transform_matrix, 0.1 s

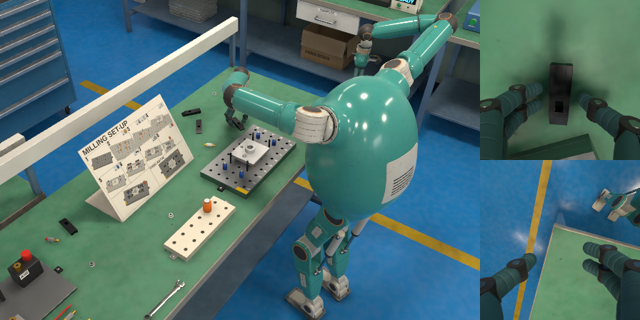R 289 -398 159, 1 0 -100, -54 84 0, 56, tips 0 -37 145, 12 35 147, -12 35 146. L 548 84 19, 1 5 -100, -21 -98 -6, 42, tips 0 30 145, 12 -29 146, -12 -29 147. Base. Camera -756 1223 1311, 56 -50 -66, -66 -75 1
right matrix: -0.839 -0.545 0.008 0.289 -0.545 0.839 0.004 -0.398 -0.009 -0.001 -1.000 0.159; gripper: 0.056; thumb: 0.000 -0.037 0.145; index: 0.012 0.035 0.147; middle: -0.012 0.035 0.146
left matrix: 0.978 -0.208 0.007 0.548 -0.208 -0.977 0.055 0.084 -0.005 -0.055 -0.998 0.019; gripper: 0.042; thumb: 0.000 0.030 0.145; index: 0.012 -0.029 0.146; middle: -0.012 -0.029 0.147
base: 0.000 0.000 0.000

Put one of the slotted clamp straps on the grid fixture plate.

right matrix: -0.839 -0.545 0.007 0.289 -0.545 0.839 0.004 -0.398 -0.008 0.000 -1.000 0.159; index: 0.012 0.036 0.147; middle: -0.012 0.037 0.146
left gripper: 0.033; thumb: 0.000 0.026 0.145; index: 0.012 -0.024 0.146; middle: -0.012 -0.024 0.147
